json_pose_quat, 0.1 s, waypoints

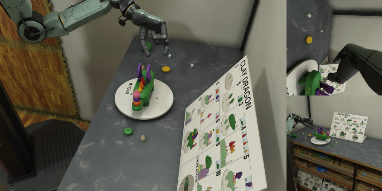R 576 -230 150, -16 -82 -55, 98 -19 0, 27, tips 19 24 149, 20 88 150, 8 52 89, -13 48 80. Base. Camera 251 -992 715, 24 68 -69, 94 -34 -1
{"arm": {"position": [0.576, -0.230, 0.150], "rotation": [0.301, 0.680, 0.560, -0.366], "gripper": 0.027, "thumb": [0.019, 0.024, 0.149], "index": [0.020, 0.088, 0.150], "middle": [0.008, 0.052, 0.089], "ring": [-0.013, 0.048, 0.080]}, "base": [0.000, 0.000, 0.000]}

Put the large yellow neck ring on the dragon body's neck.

{"arm": {"position": [0.595, -0.206, 0.130], "rotation": [0.300, 0.679, 0.560, -0.369], "index": [0.020, 0.089, 0.150], "middle": [0.008, 0.053, 0.090], "ring": [-0.014, 0.049, 0.080]}}
